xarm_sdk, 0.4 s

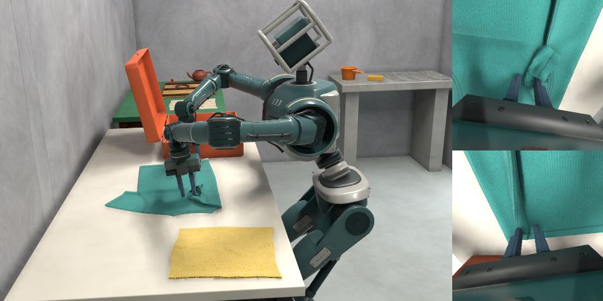R 406 -202 23, -14 -1 -99, 99 7 -14, 24. L 426 128 26, -14 -1 -99, -99 6 14, 26. Base. Camera 370 1760 688, -4 -95 -31, -100 5 -3
right.set_servo_cartesian([406.0, -201.5, 22.5, -172.2, 0.2, 94.2])
right.set_gripper_position(185)
left.set_servo_cartesian([426.4, 128.4, 26.3, 172.2, -0.9, -93.2])
left.set_gripper_position(201)
base.move(0.0, 0.0, 0.0)

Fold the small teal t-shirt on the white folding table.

right.set_servo_cartesian([418.7, -202.0, 20.6, -177.5, 0.1, 94.0])
left.set_servo_cartesian([442.8, 127.5, 25.5, 177.0, -0.1, -92.3])
